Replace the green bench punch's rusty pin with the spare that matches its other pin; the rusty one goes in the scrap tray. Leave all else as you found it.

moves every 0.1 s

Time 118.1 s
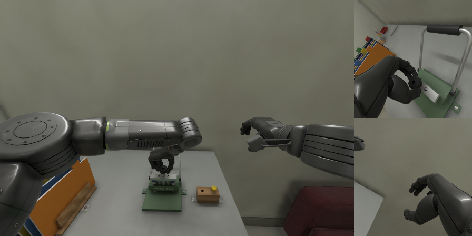C521 R562555337504583556505444583042t515518624i524576625m506575625r490540566l479539560e625533247 L487591343499600499587500450026t515473624i524433625m506432625r489458556l478458551e439532297

L499499499
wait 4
L499500498
L498501498
L498503498
L498503499
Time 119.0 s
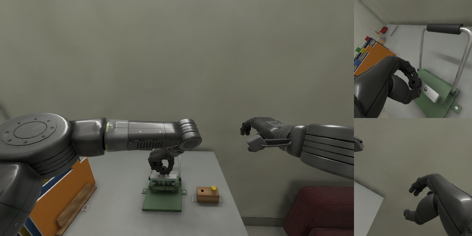C521 R562555337504583556505444583042t515518624i524576625m506575625r490540566l479539560e625533247 L487592343499600500587500450026t515473624i524433625m506432625r489458556l478458551e439532297

L499504499
L499503499
hold
hold
hold
L499500499t503472489i498515495m499513494r500499501l500500501
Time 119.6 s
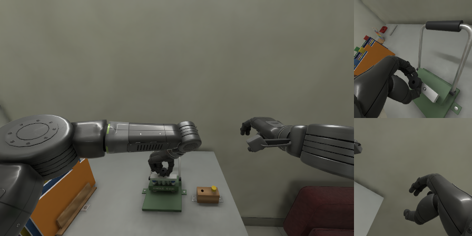C521 R562555337504583556505444583042t515518624i524576625m506575625r490540566l479539560e625533247 L487594343499600500587500450026t515473624i524433625m506432625r489458556l478458551e439533297

L499502499t506457478i497524491m499521490
L500503499500502500500t506456477m499522490
L500502498500508500500t506456477i496525491m499523490r500500499l501500500e497498499
L500501498500526500500t505458479i496524491m499522490
L499500498499544499500t504463483i496521493m499519492e465493492
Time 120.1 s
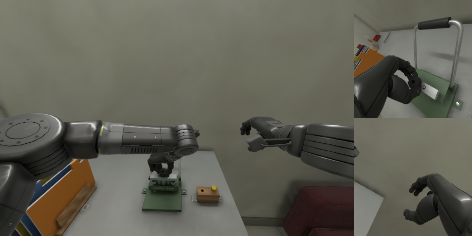C521 R562555337504583556505444583042t515518624i524576625m506575625r490540566l479539560e625533247 L487595342499600500573501432023t516471624i524433625m507432625r490457556l478458551e436532297

L499500498499555499500t503468487i498518494m499517493l500500499
L499500498499558499500t502473490i497515495m498514495r500499499
L499500498500558499500t501477492i498513496m499512496e448512487
L499500498499558499500t501479493m500511496
R499498499 L499500498499555499500t501480494
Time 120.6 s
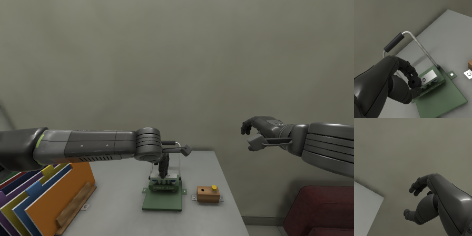C521 R562555337504583556505444583042t515518624i524576625m506575625r490540566l479539560e626533246 L487594342499600499482499402024t517472624i524432625m505433625r490457556l478458551e411535291

L499500498500551499500t501478493e468520490
L499500498500548499500t501475491i498515495m500513495
L499500498499546499500t501471489i498517495m500515494
L500500499499543499500t501477492i498513496m500512496
L500500499499528499500t501492498i499504499m500504499
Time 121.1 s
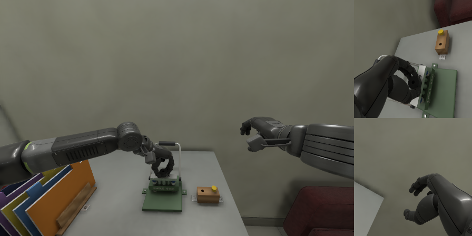C521 R562555337504583556505444583042t515518624i524576625m506575625r490540566l479539560e626533247 L487595342499600500418499443024t516472624i523433625m505433625r490457556l478458551e400546289

Lt501500500i500499500m500499500
Lt501501500i500498500m500498500
L500500498500497500500t500502500i500498500m500498500
L499500498500482500500t500502500i500497500m500498500
L499498499500467500500t500506500i500496500m500495500r500501501l500501501e504476496
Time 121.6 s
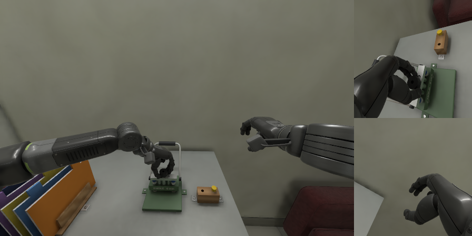C521 R562555337504583556505444583042t515518624i524576625m506575625r490540566l479539560e626533247 L487595342499600499420499440030t516475624i523430625m505430625r490457556l478458551e400547289

L500498499501457500500t499505500m501495500r500501502e511475499
L500498499501454501500m501496500r500502506l501502505e517487506
L501498499501451500500m501500500r500501504l501501504
L501498499500448500500r500502507l501501506
L501498499500444500500r500501505e546483515
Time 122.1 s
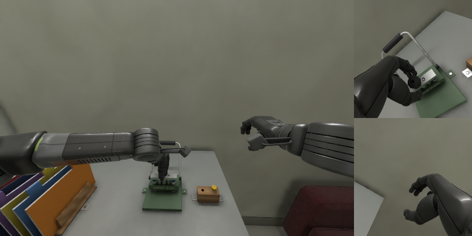C521 R562555337504583556505444583042t515518624i524576625m506575625r490540566l479539560e626533246 L487594342500600499498499400038t515480624i523427625m506426625r490459563l478460557e410538291

L501498500501443501500r500501505l501501504
L500499499501442501500r500500502l500500502e554486512
L500499499500442501500l500500501
L500498500500442501500e554499509
L500500499499441501500e553502506
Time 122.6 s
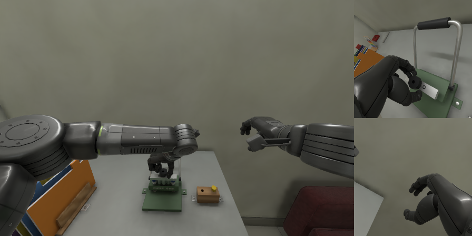C521 R562555337504583556505444583042t515518624i524576625m506575625r490540566l479539560e625533247 L487595343499600499584500446038t515480624i523427625m506426625r490460566l478461559e435533297

L500499499500442501500e551499501
Re500500500 L499499499501443500500e546503500
L499499499501444500500t500498500i500502500m500502500e540510501
L499500499500451500500t500496500i500504500m500504500e537509500
L499499500500457501500i500504500m500504500e536503494
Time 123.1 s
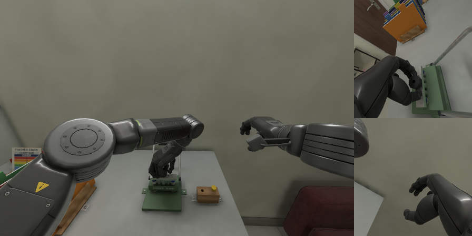C521 R562555337504583556505444583042t515518624i524576625m506575625r490540566l479539560e625532246 L487595342499600499593501536033t515477624i523429625m506429625r490460566l478461559e457535297

L499498500500464501500t500496500i500504500m500504500e535501492
L500497499501478500500t499497500i500505500m500504500
L499498499500496499500t500496500i501500500m500504500
L498500498499521499500m500499500e488492499
L499500498499543499500t501491498i499506498m500504498e473488501
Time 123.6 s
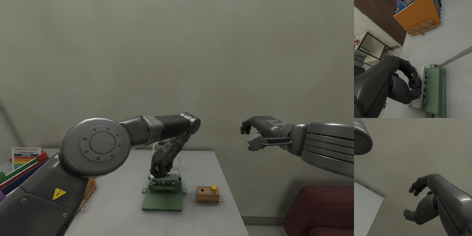C521 R562555337504583556505444583042t515518624i524576625m506575625r490540566l479539560e625532246 L487594342499600499590501543029t516475625i524431625m506431625r490460566l478461559e463533295

L500499497500554499500t502472490i498516496m499513495r500500498l501500498e462489503
L499498498500558499500t504456479i497524492m499521491r500500497
L499498499500559499500t506452473i496529489m499524489l501500497
L500498499500558499500t506452473r500500497
L500498499500557499500t506455476i495527490m498522490r500500497l501500498
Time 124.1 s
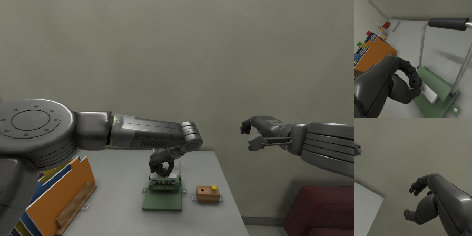C521 R562554337504583556505444583042t515518624i524576625m506575625r490540566l479539560e625532247 L487594342499600499585500447023t515471624i525433625m509434624r490460562l479461556e444525294

L500498500500558499500t506460481i496523492m497520492l500500498e453491491
L500498499500558499500t505467486i497520494m498516494r500500497l500500498
L500499498499557499500t503475491i500516496m501511496l500500498e448502489
L500499499499558499500t502483495i499512497m500508497r500499497l500499498
L501499498499557499500t501488497i499509498m500505498r500499497l500499498
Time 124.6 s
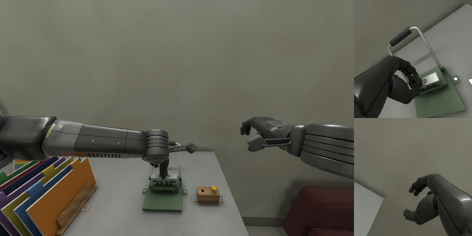C521 R562555337504583556505444583042t515518624i524576625m506575625r490540566l479539560e626533247 L487595342499600499501499400024t515472624i524432626m506434625r490460558l479460553e419525289

L501499498499553499500t501491498i499507498m500504499l500499498e457521491
L501499498499549499500t502492498m500503499r500499498
L501499498499546499500t502490498i499508498m500505499l500499499
L500499497499544499500t503483495i498511497m500508497r499498500
L500499497499542499500t503481494i498512497m500509497
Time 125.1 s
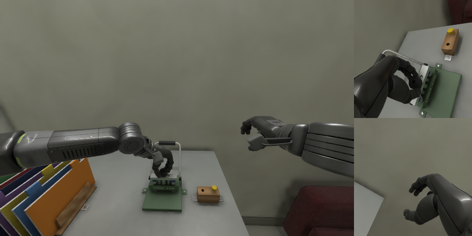C521 R562555337504583556505444583042t515518624i524576625m506575625r490540566l479539560e626532246 L487594342498600501426499432025t515473624i524432626m506433625r490458556l478459551e402537286

L501499498499529498500t501492498i499505499m500504499r500499500e494531507
L501499497498514499500t500501500i501500500m500499500r501501500l500501500
Lt500501500i500498500m500498500
L500499497498499500500t500502500i500498500m500497500r500501500
L500500498499485500500t500502500i500497500m500498500
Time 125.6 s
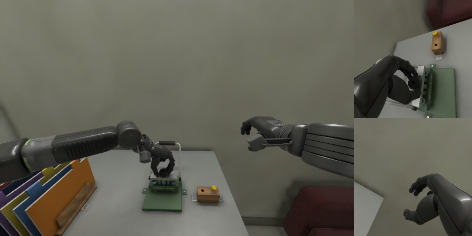C521 R562555337504583556505444583042t515518624i524576625m506575625r490540566l479539560e625533246 L487594342499600500416499446030t514475624i524430626m506430625r491459557l478459551e400544288

L500500499499469500500t501505500i500496500m500496500l500500501
L500500498500460500500i500496500m500495500r500501504l501501503
L500500499500456500500m500497500e514481502
L500499499500454500500i500499500r499499505l501501506
L501498500500451500500r500500505
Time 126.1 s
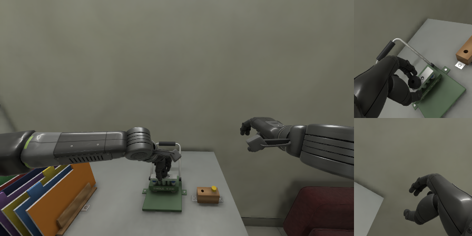C521 R562555338504583556505444583042t515518624i524576625m506575625r490540566l479539560e625533247 L487595342499600499472499404039t515480624i524426626m506426626r490459561l479461556e406536289

L501499499500446500500
L500499500501443501500r500501503l500500502
L500499499501442501500r500500502l500500502e554490514
L500499499500443501500
L500499499500441501500i500501500r500500501e557496509
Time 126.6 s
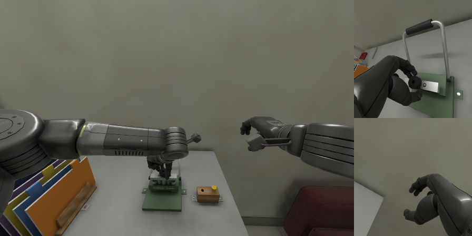C521 R562555337504583556505444583042t515518624i524576625m506575625r490540566l479539560e625533247 L487594342500600500565500424039t515480624i524426626m506426626r490459566l478461560e428530294

L500499499500441501500
L500499499500442500500e548511508
L499500499500443500500e545512505
L499500500500444500500t500499500i500502500m500501500
L499500499500448501500t500495500i500507500m500505500e538513501
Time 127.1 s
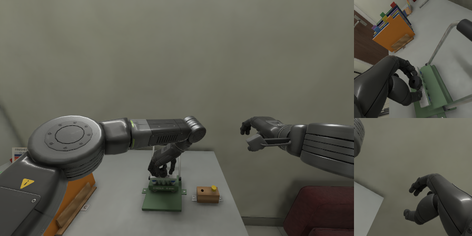C521 R562555337504583556505444583042t515518624i524576625m506575625r490540566l479539560e625532247 L487595342499600499599501515037t515480624i524428626m506427626r490460566l478461560e452534297

L498500499500455501500e535506497
Re500500500 L499498499501460500500t500495500i499504500m500505500e536499492
L500498499501471499500t500496500i499500499m500505500e528500495
L500497500501486499500t500499499i499503499m500501499
Lt502479494i498516496m500510496r500500498l500500498
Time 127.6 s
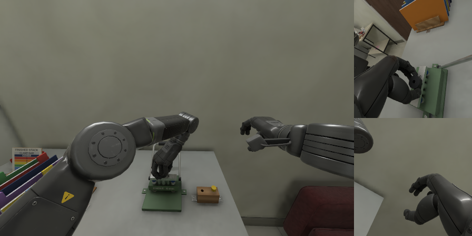C521 R562555337504583556505444583042t515518624i524576625m506575625r490540566l479539560e625532247 L487595343499600500580501560028t515475624i524431626m506432625r490460566l478461560e465535295

Lt504463484i497525492m500518491r500500497l501500497
Li497523492
Lt506462483i497524491m499517492r500500497l501499497
L499498499500502500500t506461481i496525490m499518491r500500497
L499498499500508500500l500500498
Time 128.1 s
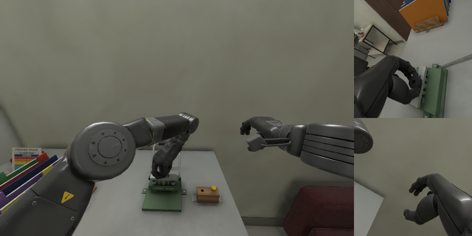C521 R562555337504583556505444583042t515518624i524576625m506575625r490540566l479539560e625532247 L487595343499600499581501559023t514472624i524433626m506434624r490460562l479460556e465535295

L498499498499525500500t505468486i497520493m500515494r500500497l500500498e486493501
L498499498499542500500t504476491i499517495m499511496l500500498e470493504
L499499498500553499500t503483495i500512497m500506498r500499497l500499498e458494505
L499498499500556499500t502485496i499511497m500505498r500499497l500499498
L500498499500557499500t501486496l500499498
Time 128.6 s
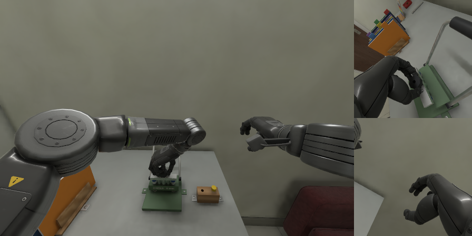C521 R562555337504583556505444583042t515518624i524576625m506575625r490540566l479539560e625532247 L487595342499600499599501483025t516473624i524433626m506434625r490459557l479459552e451530296

L500499499500557499500m500505498r499499498
L500499499500557499500t502483495i498513496m500506497l500499499e456486491
L500499499500557499500t503474491i497518495m499511496r499498500
L500499499499557500500t505466486i496522492m499515493r500498500e450496489
L500499498499558499500t505463484i496523491m499517493
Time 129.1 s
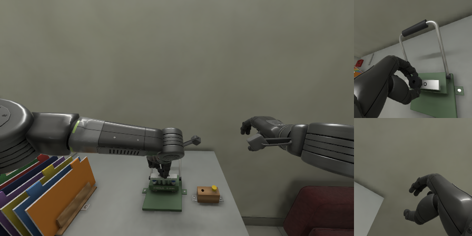C521 R562555337504583556505444583042t515518624i524576625m506575625r490540566l479539560e626533246 L487595342499600499538500407024t515472624i524433626m505434624r490457556l478458551e428525292

L500499498499558499500m500516493
L500499498499556499500t505466485m500515494e451517489
L500499498499553499500t505470488i498520494m501513495
L500499497499548499500t504474490i499518494m501511496
L501499498499546499500t503478492i499516495m501509496e475523496
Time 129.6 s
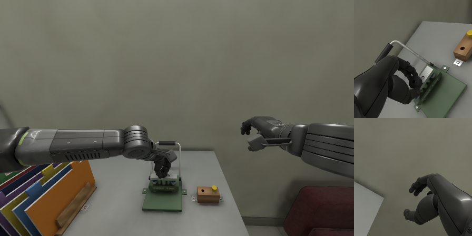C521 R562555337504583556505444583042t515518624i524576625m506575625r490540566l479539560e626532246 L487595342498600500456499410024t515472624i524432626m506434625r490457556l478458551e406533287

L501499497499544499500t503482494i498514496m500508497r500500499
L501499497499542499500t502487496i498510497m500505498e489536506
L501499497499529499500t501495499i499504499m500502499r500500499
L500499497498513499500t501500500i501500500m501500500r500500501
Lt501500500i501499500m500499500
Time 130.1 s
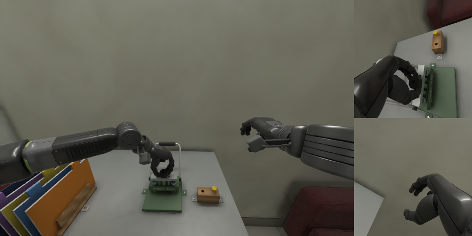C521 R562555337504583556505444583042t515518624i524576625m506575625r490540566l479539560e626533246 L487595342499600501415500448027t514474624i524431626m506432625r490457556l478458551e400545288

L501499497498497500500t501501500i500498500m500499500
L501500498499484500500t501502500i500498500m500499500
L500501498499468500500t501505500i500495500m500496500l500500501
L500501498499458500500t501506500i500496500m500494500r500501502l500502504
L500500499500455500500m500494499r500503504l500501503e515484504
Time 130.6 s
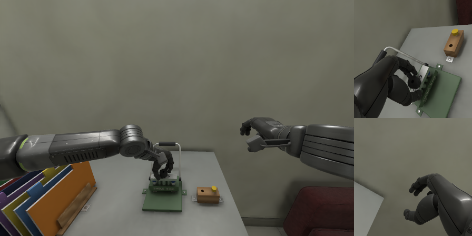C521 R562555337504583556505444583042t515518624i524576625m506575625r490540566l479539560e626533247 L487595342499600499439499421036t515478624i525427626m506427625r490457557l478459552e402539288

L500499500500453500500t500502501m500497500r500501503l501502505
L500499500500449500500i499500499m500501500r500503504l500500503
L500499500500444501500t500499500r500502504l500500503
L501499499501442501500l500500502
L501499499501442501500r500500502e557487513
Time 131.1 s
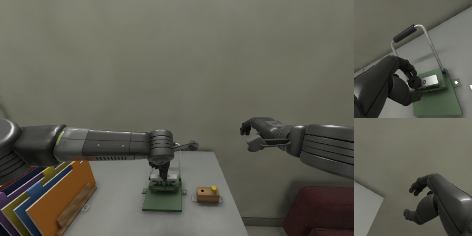C521 R562555337504583556505444583042t515518624i524576625m506575625r490540566l479539560e625533247 L487595342500600500534500406039t515480624i524426625m506426625r490461564l478460558e419533293

L500499499500442501500r500499503l501501502e558489510
L499499500500442501500r500499501
L499499499500442501500r500499501e551507509
L499500499500442500500e547511507
L500499499500442500500r500500501e545511504
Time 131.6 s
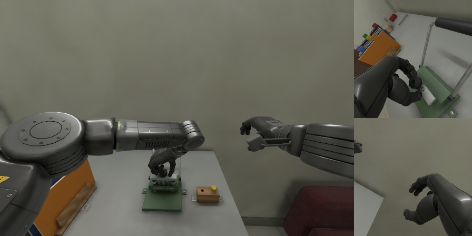C521 R562555337504583556505444583042t515518624i524576625m506575625r490540566l479539560e625532247 L487594342500600499598500479038t515480624i524426625m506426625r490460566l479461559e444532297

L500499499500443501500t500499500m500501500e541514502
L499499499500449501500t500496500i500506500m500505500e538510500
L498500499500455501500i500509500e536504495
L498499500501461500500t500496500i500504500m500505500e534500493
L500497500501475499500t500497500i500504500m500505500
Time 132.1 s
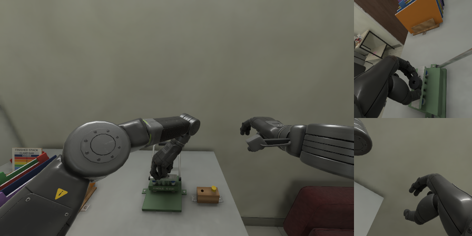C521 R562555337504583556505444583042t515518624i524576625m506575625r490540566l479539560e625533247 L487595343499600499582502557030t515476624i524432625m506431625r490460566l479461559e463536296

L500497499501493499500t501494499m500503499
L499500498500519500500t503474492i498514496m500511495r500499498l500500498e493494500
L499500498499541500500t505457480i497523492m499520491r500500497e478488500
L499500498499554499500t506454476i497526490m499521490l501500497e463490503
L499499499500558499500r500500497
